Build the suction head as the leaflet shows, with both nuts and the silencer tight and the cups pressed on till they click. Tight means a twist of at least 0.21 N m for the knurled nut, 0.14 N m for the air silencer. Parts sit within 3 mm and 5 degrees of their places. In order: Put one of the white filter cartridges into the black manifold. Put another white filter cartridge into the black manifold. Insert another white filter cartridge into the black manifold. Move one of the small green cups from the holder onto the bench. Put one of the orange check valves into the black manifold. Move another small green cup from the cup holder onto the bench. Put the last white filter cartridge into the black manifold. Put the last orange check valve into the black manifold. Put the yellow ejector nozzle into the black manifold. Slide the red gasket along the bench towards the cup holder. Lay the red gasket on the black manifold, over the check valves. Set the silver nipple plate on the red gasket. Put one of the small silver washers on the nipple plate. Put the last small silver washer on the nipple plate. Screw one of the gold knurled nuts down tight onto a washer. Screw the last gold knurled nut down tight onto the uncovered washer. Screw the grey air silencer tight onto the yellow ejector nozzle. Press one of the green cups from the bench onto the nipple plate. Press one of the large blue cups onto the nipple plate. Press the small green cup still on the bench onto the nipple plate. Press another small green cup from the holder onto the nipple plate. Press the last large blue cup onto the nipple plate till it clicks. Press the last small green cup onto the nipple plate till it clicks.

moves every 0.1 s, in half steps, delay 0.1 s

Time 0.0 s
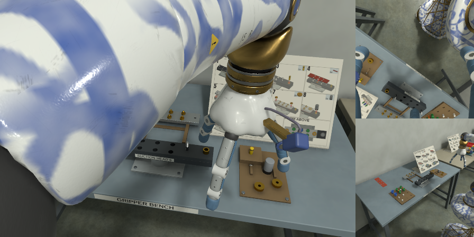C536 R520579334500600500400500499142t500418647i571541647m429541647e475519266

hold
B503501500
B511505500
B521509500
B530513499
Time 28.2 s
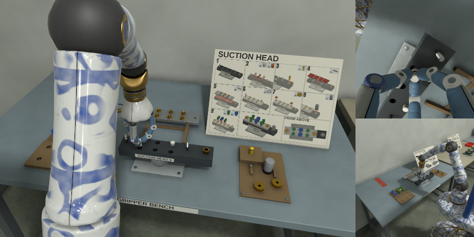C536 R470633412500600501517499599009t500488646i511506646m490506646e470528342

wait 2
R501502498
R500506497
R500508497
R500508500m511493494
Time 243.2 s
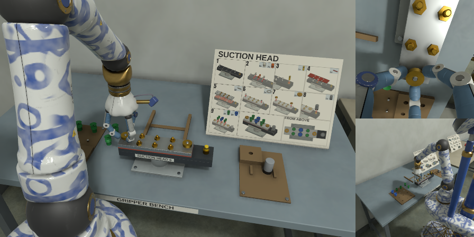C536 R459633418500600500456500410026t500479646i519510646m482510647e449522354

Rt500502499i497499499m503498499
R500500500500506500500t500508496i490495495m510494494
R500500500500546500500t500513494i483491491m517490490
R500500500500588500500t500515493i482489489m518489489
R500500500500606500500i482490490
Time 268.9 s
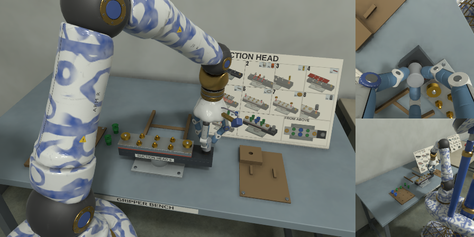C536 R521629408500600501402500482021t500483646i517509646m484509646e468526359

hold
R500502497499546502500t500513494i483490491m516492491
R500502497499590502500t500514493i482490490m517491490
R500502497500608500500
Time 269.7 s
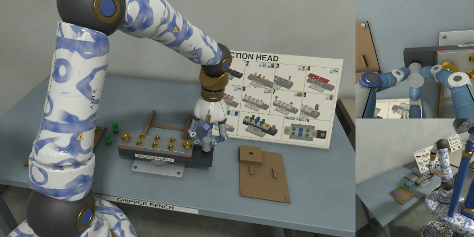C536 R521629407500600501434499575020t500483646i517509646m484510645e466527362

R498500499500610500500
R500502500500610500500e481504519
R500500500500610500500
R500500500500610500500
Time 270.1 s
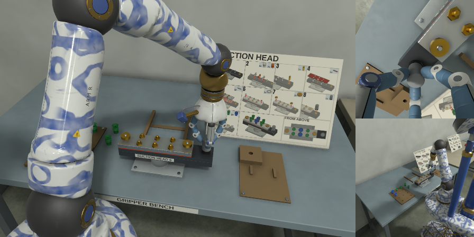C536 R520629407500600501510499599021t500483646i517509646m484510645e463527365

R500500500500608500500
R500500500500608500500
R503500500500610500500
R503500500500610500500e478512526
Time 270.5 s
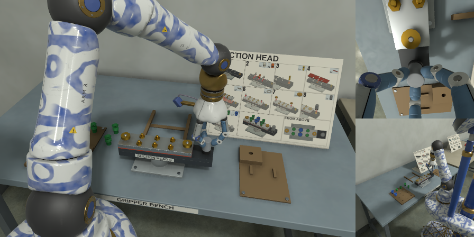C536 R520629407500600501572499569021t500483646i517509646m485510645e460529368

R503500500500610500500i481491490m515490491
R503500500500608500500
R503500500500608500500
R501500498500610500500
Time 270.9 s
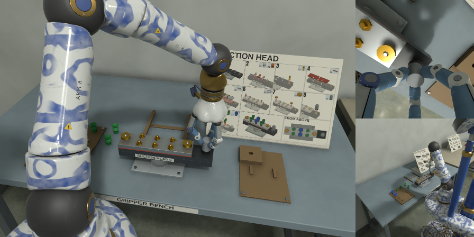C536 R520630407500600501600501495021t500482646i517508646m485509645e455531374

R502500497500610500500
R502500497500610500500e474524536
R504498498498610499500
R502498497498610499500
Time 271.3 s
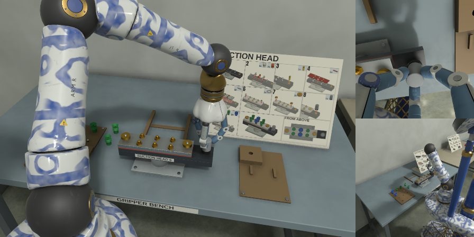C536 R520630408500600501556501417021t500482646i517508646m484509645e450535380

R502498497500610500500
R502498497500610500500
R502498497500610500500
R502498497500608500500e480540537
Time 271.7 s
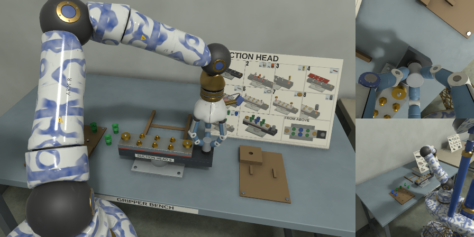C536 R520630408500600501479501402021t500482646i516509646m484509645e445541388

R502498497500610500500
R502498497500610500500
R502498497502602501500
R502498497502564501500
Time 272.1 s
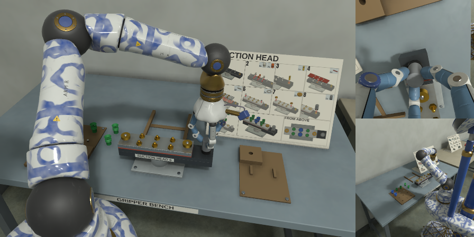C536 R520630408501600501415501448021t500482646i516509646m483509645e441550395

hold
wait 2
R500500500500500500500
hold
hold
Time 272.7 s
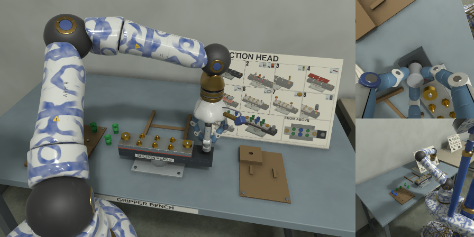C536 R520630408500600501406501465021t500483646i516509646m483509645e441552397

hold
R501498498t500509496i489494494m511494495
R500496497499500502500t500501499i498499499m502499499
Rt500499500i501500500m499500500
R501498498500492500500t500499500i501501500m499501500
R501498498500454500500t500499500i501501500m499501500
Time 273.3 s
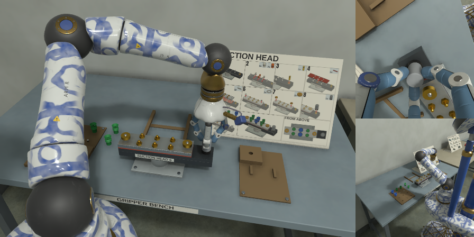C536 R520630407500600501406500465024t500481646i517510646m482509646e441552397

R500500497498412499500t500498500i502501500m499501500
R501500498498392499500t500493500i505502500m496503500
R500500500500390500500i505502500m495504500
R500500500500388500500m496503500e516466467
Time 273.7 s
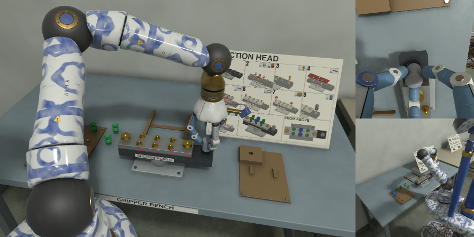C536 R520630407500600501430500429028t500479646i519511646m480511646e443546392

R498500499500388500500m499501500
R499500502500390500500
R500498500500390500500i501501500
R500498500501390498500
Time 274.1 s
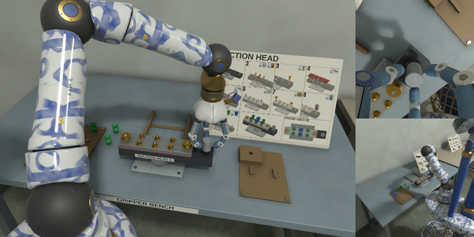C536 R520630407500600500515501401037t500473646i523513646m476514646e448539385

R500500500501390498500e521474468
R500500500500388500500
R500500500500388500500
R500500500500390500500
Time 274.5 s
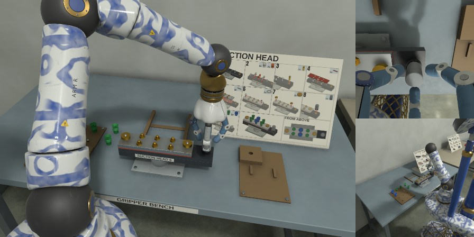C536 R520630407500600501583500444038t500473646i524514646m477513646e452533378

R500500500500390500500
R500498500500390500500
R500498500500390500500e517490480
R500500500500390500500
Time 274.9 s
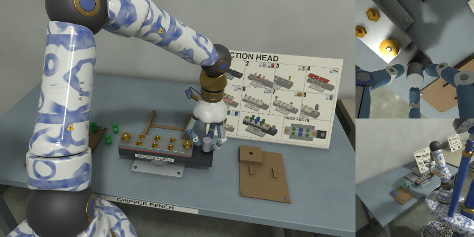C536 R520630407500600501597500524038t500473646i524514646m477513646e458530371

R500500500500390500500
R500500500500390500500
R500500500500390500500
R500500500500390500500
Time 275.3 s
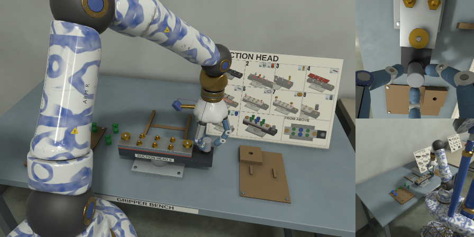C536 R520630407500600501549499587038t500473646i524514646m477513646e461528367

R500500500500388500500
R498500499500388500500
R500498500500390500500
R500500500500390500500e507498490
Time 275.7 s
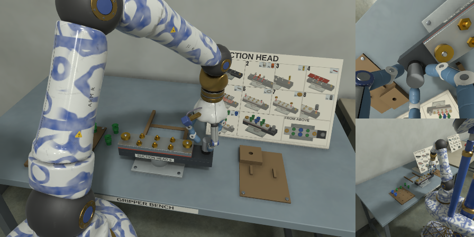C536 R520630407500600501469499595038t500473646i524514646m477513646e465527363

R500500500500388500500
R498500499500390500500
R500500500501390498500
R500500500501388498500
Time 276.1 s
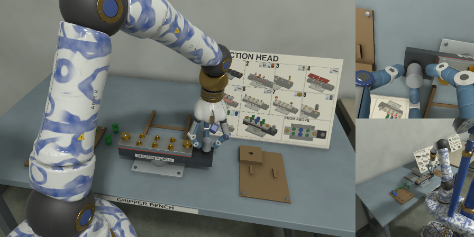C536 R520630407500600501409499542038t500473646i524514646m477513646e467527361

R500498500500396500500
R500498500500436500500
R500500500500476500500
hold
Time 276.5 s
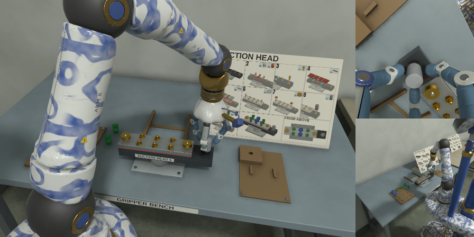C536 R520630407500600501403500477038t500473646i524514646m477513646e469526359

hold
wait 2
Rt500505500i497498500m503498500
hold
Ri497498500m503498500
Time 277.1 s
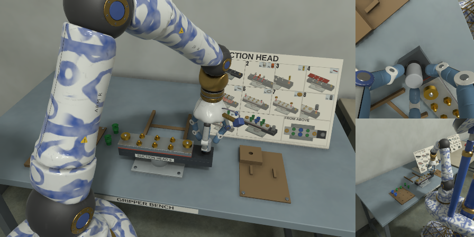C536 R520630407500600501404500473037t500474646i523513646m477513646e469526359

R502498501t500505500i497498500m504498500
Ri497498500
Rt500505500i497498500m504498500
Rt500499500i497498500m504498500
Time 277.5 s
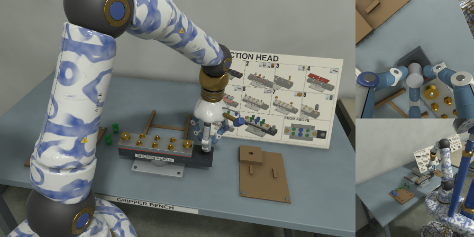C536 R521630407500600501404500473026t500480647i519511646m481511646e469526359

R498500499500508500500i496498500m499500500
R498500499500546500500
R500500500500586500500t500505498i497499499m505497498
R500502503500606500500t500511496i491496495m512493495
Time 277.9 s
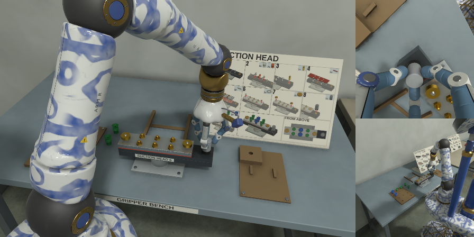C536 R520630407500600501401500487025t500479647i517509647m481511647e469526359

R500500503500610500500t500515494i484492491m518489491
R500500500500612500500t500515493i481491489m518488489e483502517
R500500500500612500500m517488490
R500500500500610500500
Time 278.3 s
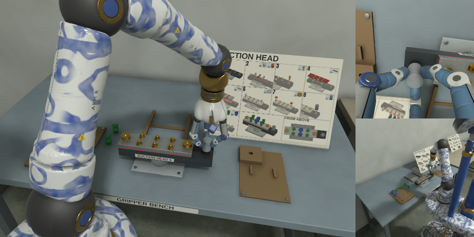C536 R521630407500600501422500563021t500482646i517508646m484511646e466527362

R500500500500610500500
R500500500499612502500m517487490
R502500501499610502500
R502500501500610500500
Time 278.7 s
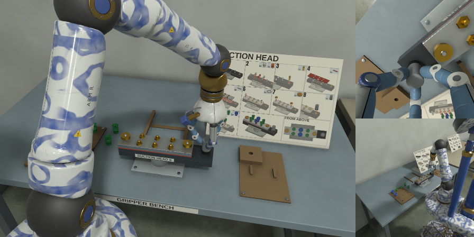C536 R520630407500600501493499600021t500482646i517508646m484511646e463527365

R501500498500612500500
R501500498500612500500
R503500500500610500500i480493489m516487490e479510522
R501500498500610500500
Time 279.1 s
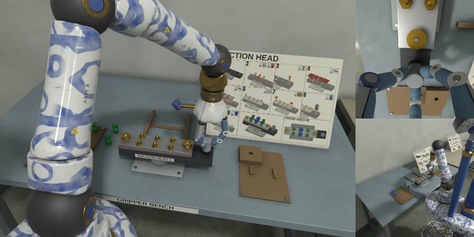C536 R520630408500600500569500573021t500482646i517508646m485511646e460528368

R501500498500612500500
R503500500500612500500
R502498497500610500500
R502498497500610500500e473516530
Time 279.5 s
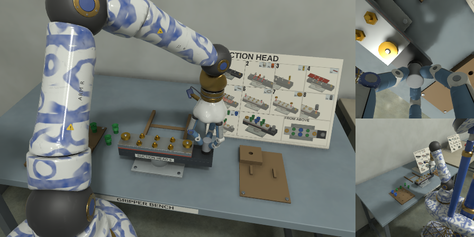C536 R520630408500600501600500499020t500482646i516508646m484510646e456531374

R502500497500612500500
R501498498500612500500i481494490
R502498497500612500500
R501498498498612499500
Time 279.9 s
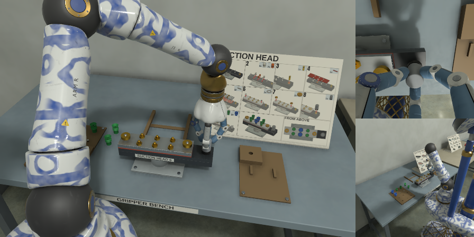C536 R520630408499600501567501426021t500482646i516508646m484510646e451535380

R501498498498612499500
R502498497500610500500e476534537
R501498498500610500500
R501498498500610500500
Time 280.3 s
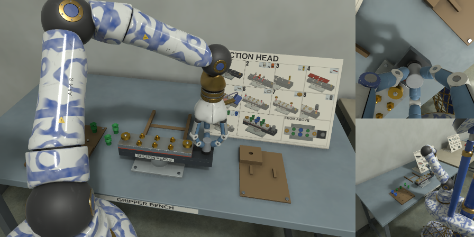C536 R520631408500600501491501400021t500482646i516508646m484510646e446541388

R501498498500610500500
R501498498500612500500
R500498500500604500500
R500498500500566500500
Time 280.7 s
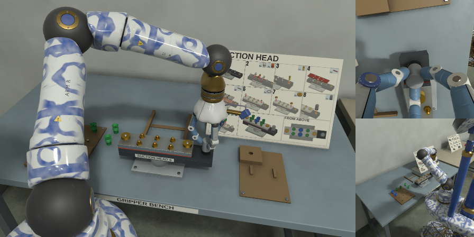C536 R520631407500600501421500439021t500482646i515509646m483510646e443549395

R500498500500524500500
hold
Rt501510496i488496494m513491493
Rt501507497i491497496m510493495
Rt500503499i497499499m504497499
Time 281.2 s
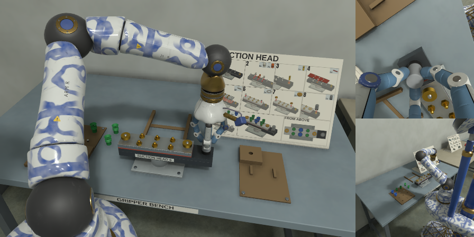C536 R520631407500600501407500464022t500482646i516509646m483510647e441552397

Rt500499500i499500500m499500500
Ri501500500m499500500
R500498500500492500500t500498499i501501499m499501499e499504502
R500500500500454500500t500498499i502501499m498501499
R500500500500414500500t500494500i505503500m495502500
R501500498500394500500i505503500
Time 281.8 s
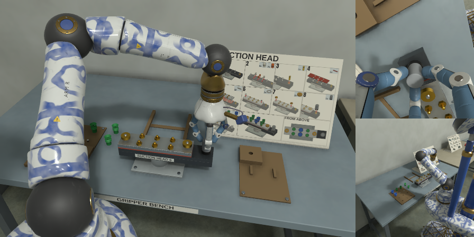C536 R520631408500600501413500451026t500480646i518510646m481512646e442551396

R501500498498388499500t500495501i504502501
R500500500498388499500m499501500e515466469
R500498500500390500500
R498498499500390500500
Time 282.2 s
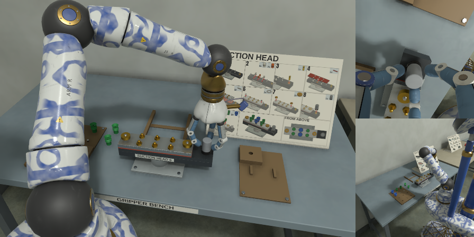C536 R521631407500600500465500406036t500474647i523513646m477513647e445543389

R498500499500390500500
R500500500500388500500e521472468
R499500502500388500500
R499500502500390500500
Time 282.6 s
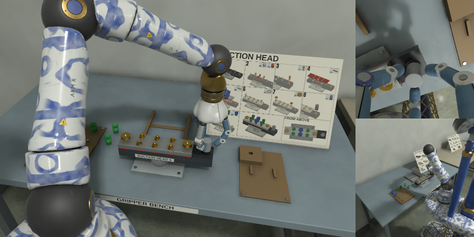C536 R521630407500600500554500416037t500473647i523513647m477514646e450536382

R500498500500390500500
R501498498500390500500
R500500500500388500500
R500500500500388500500e519488477
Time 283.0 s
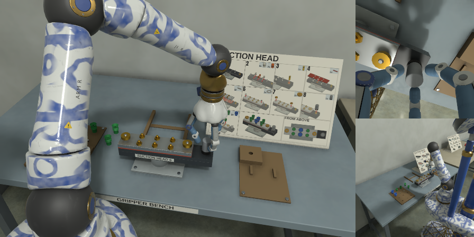C536 R521630407500600500598500483037t500473647i523513647m477514646e455531375

R500500500500390500500
R500498500500390500500
R500498500500390500500
R500500500500390500500
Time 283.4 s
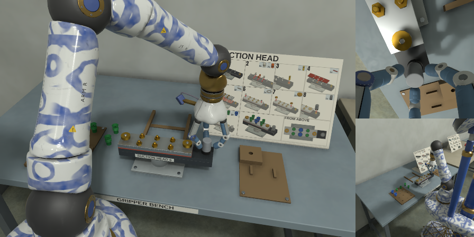C536 R520630407500600501579499561037t500473647i523513647m477514646e459529369

R500500500500390500500
R500500500500390500500
R500500500499390502500e511498491
R500500500500390500500
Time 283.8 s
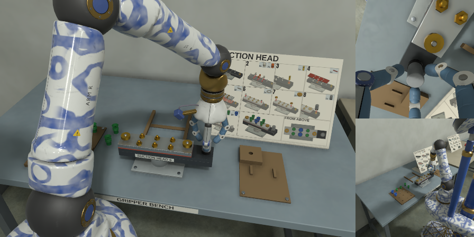C536 R521630407500600501509499600037t500473647i523513647m477514646e463527365

R499500502500388500500
R498498499500388500500
R500498500500390500500
R500500500500390500500
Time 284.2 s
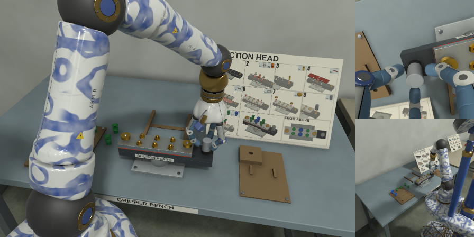C536 R520630407500600501433499574037t500473647i523513647m477514646e466527362

R500500500500388500500
R500500500500390500500
R500498500501398498500
R500498500501434498500
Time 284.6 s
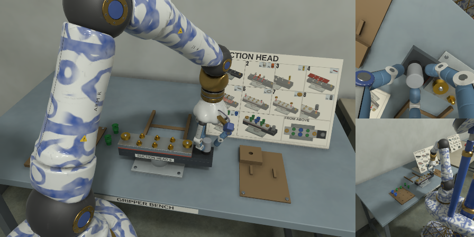C536 R521630407500600500400500501037t500473647i523513647m477514646e469526360

hold
hold
hold
hold
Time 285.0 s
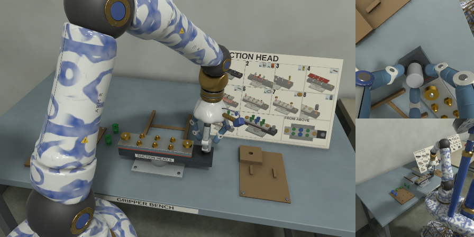C536 R521630407500600501404501472037t500473647i523513647m477514646e470526358

hold
R500502500
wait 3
Rt500505500i495498500m504497500
hold
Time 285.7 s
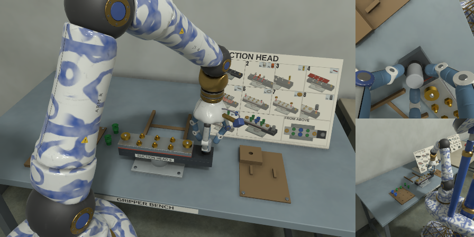C536 R521630407500600501404501473037t500473647i523513647m477514646e470526359

Rt500505500i495498500m504497500
Rt500505500i495497500m504498500
Rt500505500i496497500m504498500
Rt500505500i495497500m504498500
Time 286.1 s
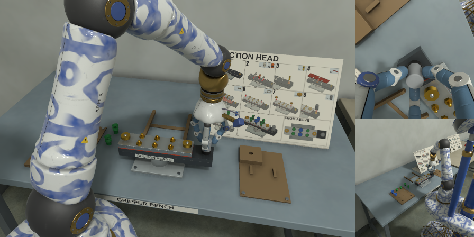C536 R521630407500600501404501473026t500479647i518511647m481511647e470526359

Rt500503498i496497498m504498498
R500500500500506500500t500509495i489493493m511494494
R500500500500546500500t500514493i482489489m518490490
R500498500500588500500t500515492i481489488m519489489
R500498500500606500500t500515493i481490489m517489490e484502515
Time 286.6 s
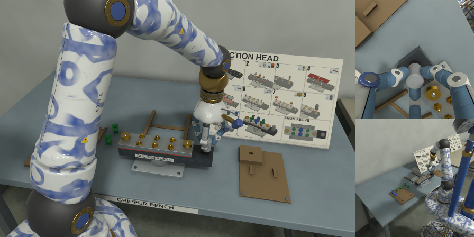C536 R521630407500600501401501486021t500482646i516509646m484510646e469526359

R500498500500610500500
R500498500500612500500t500514493m517488490
R500498500502610501500
R500498500500610500500
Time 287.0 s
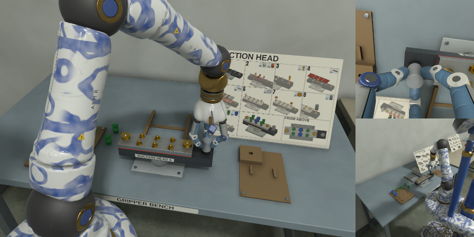C536 R520631407500600501422500562021t500482646i516509646m484510646e466527362

R500498500499610502500
R500498500500610500500
R501498498500610500500
R501498498500612500500
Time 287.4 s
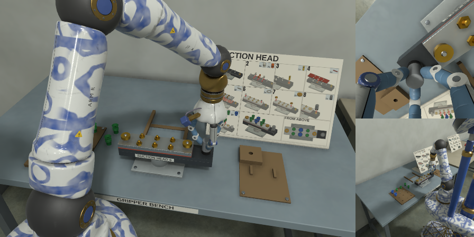C536 R520631408500600501492499600021t500482646i516509646m484510646e464527365

R501498498500612500500e480506520
R501496498500612500500
R501496498500610500500
R501498498500610500500
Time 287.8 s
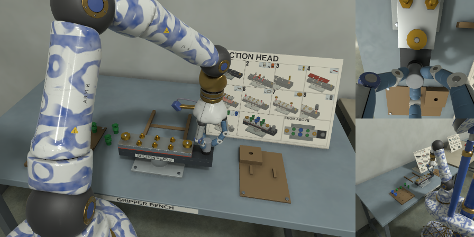C536 R520631408500600500568500573021t500482646i516509646m484510646e460529369

R501496498500610500500
R501496498500612500500e477512525
R501496498500610500500i480491489m516488490
R501496498500610500500
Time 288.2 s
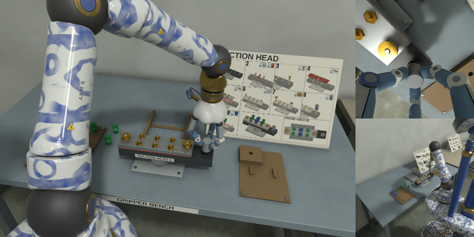C536 R520631408500600501600500500021t500482646i516509646m484510646e456531374

R501496498500610500500
R501496498501612498500e472522532
R501496498501610498500
R501496498500610500500
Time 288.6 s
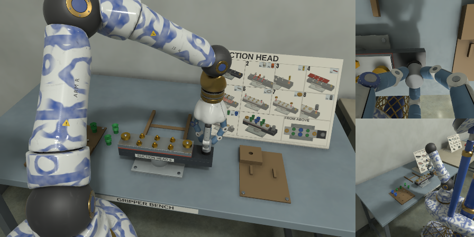C536 R520631408500600501568501427021t500481646i516509646m484509646e451535380

R501496498500612500500
R501494498500612500500
R501494498500610500500
R501494498500610500500e478538536
